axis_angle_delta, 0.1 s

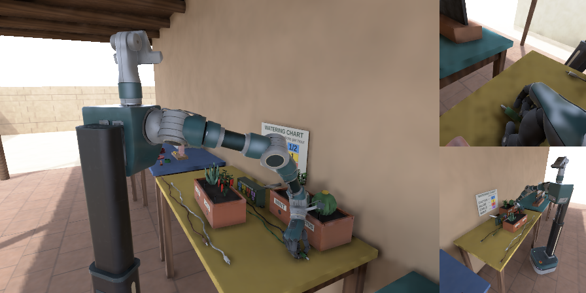R 251 -592 0, -18 -35 -92, -88 47 -1, 16, tips 17 25 107, 17 69 107, 6 43 74, -10 40 66, -21 39 60. Base. Camera -608 -580 626, 91 35 -23, 36 -93 -1

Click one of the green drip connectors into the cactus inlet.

position: 0.0 0.0 -0.2; rotation: -0.10 -0.98 0.15 0.1; gripper: 1.6; thumb: 0.0 0.0 0.0; index: 0.0 -0.1 0.0; middle: 0.0 0.0 0.0; ring: 0.0 0.0 0.0; little: 0.1 0.0 0.0
base: 0.0 0.0 0.0
